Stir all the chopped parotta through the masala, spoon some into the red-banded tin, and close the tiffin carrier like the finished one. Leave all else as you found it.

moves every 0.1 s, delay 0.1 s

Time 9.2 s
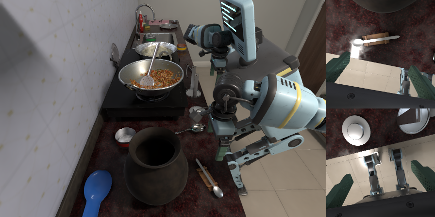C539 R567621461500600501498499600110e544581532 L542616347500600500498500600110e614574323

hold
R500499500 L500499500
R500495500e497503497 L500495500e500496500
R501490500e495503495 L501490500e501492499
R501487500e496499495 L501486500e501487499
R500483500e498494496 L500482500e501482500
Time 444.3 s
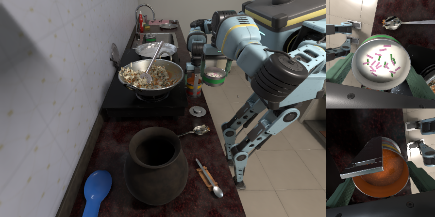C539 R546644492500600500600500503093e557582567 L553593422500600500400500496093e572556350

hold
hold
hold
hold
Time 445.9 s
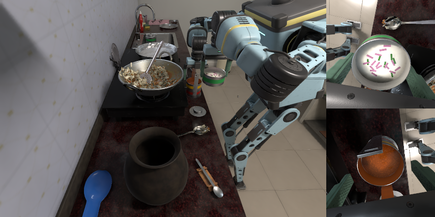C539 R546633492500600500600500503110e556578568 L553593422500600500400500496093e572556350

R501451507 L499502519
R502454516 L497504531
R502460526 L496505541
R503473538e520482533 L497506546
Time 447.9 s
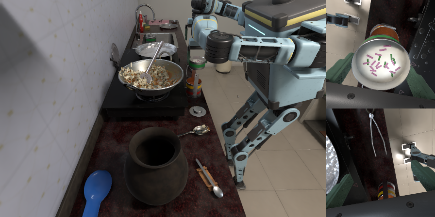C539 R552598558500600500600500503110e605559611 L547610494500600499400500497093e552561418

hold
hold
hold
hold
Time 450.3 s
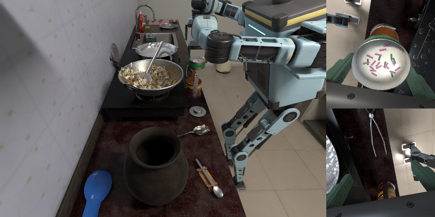C539 R552598558500600500600500503110e605559611 L547610494500600500400500497093e552561418

hold
hold
hold
hold
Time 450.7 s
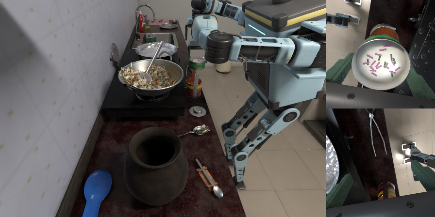C539 R552598558500600500600500503110e605559611 L547610494500600500400500497093e552561418

hold
hold
hold
hold
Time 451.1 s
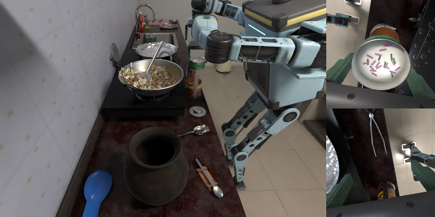C539 R552598558500600500600500503110e605559611 L547610494500600500400500497093e552561418

hold
hold
hold
hold
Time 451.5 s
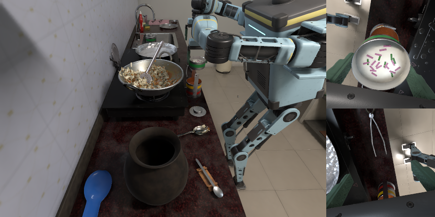C539 R552598558500600500600500503110e605559611 L547610494500600500400500497093e552561418

hold
hold
hold
hold
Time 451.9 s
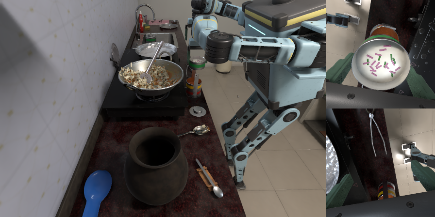C539 R552598558500600500600500503110e605559611 L547610494500600500400500497093e552561418

hold
hold
hold
hold
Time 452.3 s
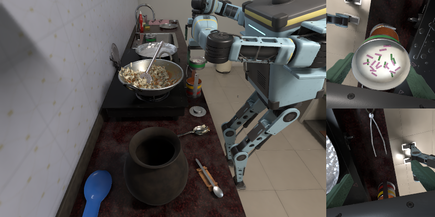C539 R552598558500600500600500503110e605559611 L547610494500600500400500497093e552561418

hold
hold
hold
hold
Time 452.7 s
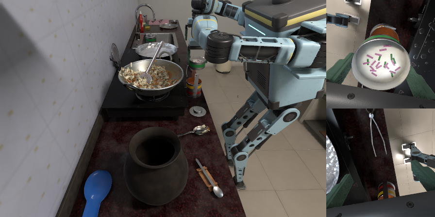C539 R552598558500600500600500503110e605559611 L547610494500600500400500497093e552561418

hold
hold
hold
hold
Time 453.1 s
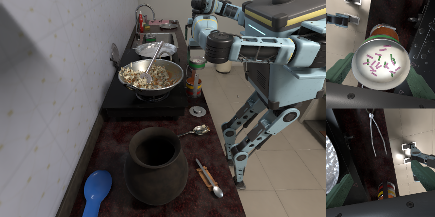C539 R552598558500600500600500503110e605559611 L547610494500600500400500497093e552561418

hold
hold
hold
hold
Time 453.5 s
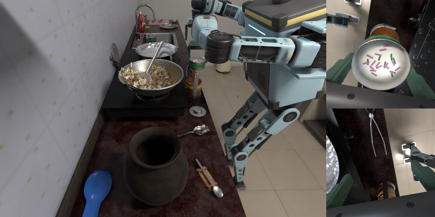C539 R552598558500600500600500503110e605559611 L547610494500600500400500497093e552561418

hold
hold
hold
hold
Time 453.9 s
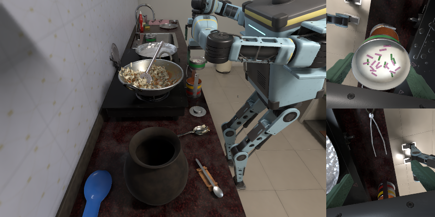C539 R552598558500600500600500503110e605559611 L547610494500600500400500497093e552561418

hold
hold
hold
hold
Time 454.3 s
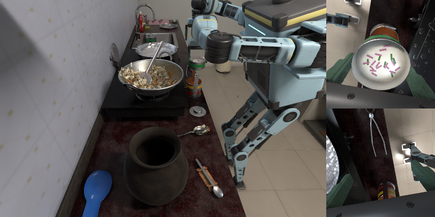C539 R552598558500600500600500503110e605559611 L547610494500600500400500497093e552561418

hold
hold
hold
hold
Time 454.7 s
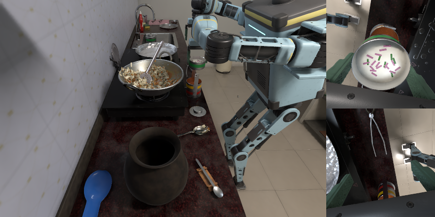C539 R552598558500600500600500503110e605559611 L547610494500600500400500497093e552561418

hold
hold
hold
hold
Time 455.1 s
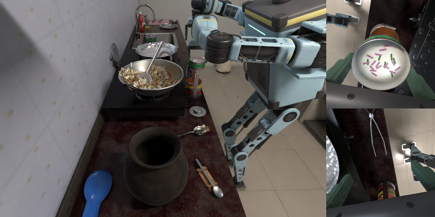C539 R552598558500600500600500503110e605559611 L547610494500600500400500497093e552561418

hold
hold
hold
hold
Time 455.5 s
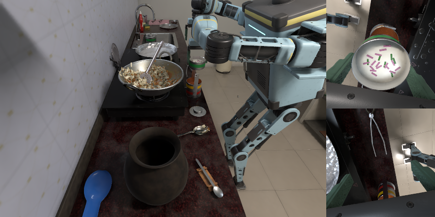C539 R552598558500600500600500503110e605559611 L547610494500600500400500497093e552561418

hold
hold
hold
hold
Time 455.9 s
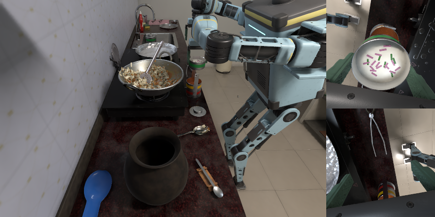C539 R552598558500600500600500503110e605559611 L547610494500600500400500497093e552561418

hold
hold
hold
hold
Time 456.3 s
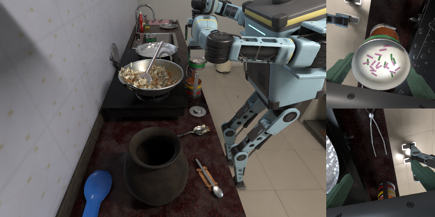C539 R552598558500600500600500503110e605559611 L547610494500600500400500497093e552561418

hold
hold
hold
hold
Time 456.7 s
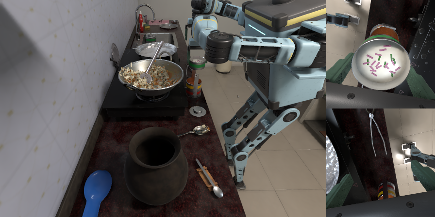C539 R552598558500600500600500503110e605559611 L547610494500600500400500497093e552561418

hold
hold
hold
hold
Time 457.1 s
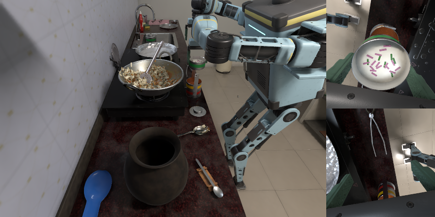C539 R552598558500600500600500503110e605559611 L547610494500600500400500497093e552561418

hold
hold
hold
hold
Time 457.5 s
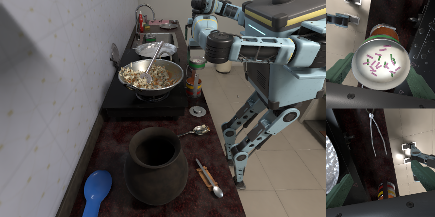C539 R552598558500600500600500503110e605559611 L547610494500600500400500497093e552561418

hold
hold
hold
hold
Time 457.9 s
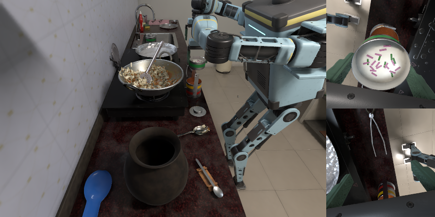C539 R552598558500600500600500503110e605559611 L547610494500600500400500497093e552561418

hold
hold
hold
hold
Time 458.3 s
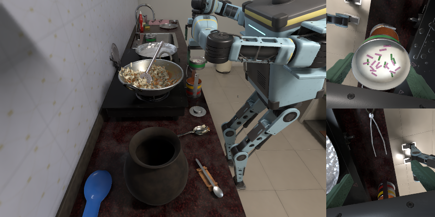C539 R552598558500600500600500503110e605559611 L547610494500600500400500497093e552561418

hold
hold
hold
hold
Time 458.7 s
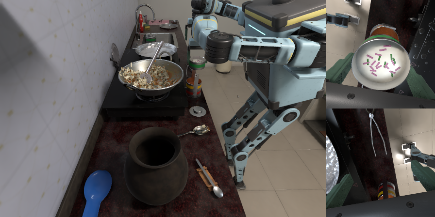C539 R552598558500600500600500503110e605559611 L547610494500600500400500497093e552561418

hold
hold
hold
hold
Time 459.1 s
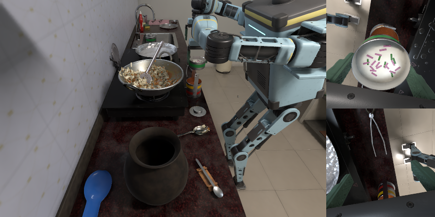C539 R552598558500600500600500503110e605559611 L547610494500600500400500497093e552561418

hold
hold
hold
hold
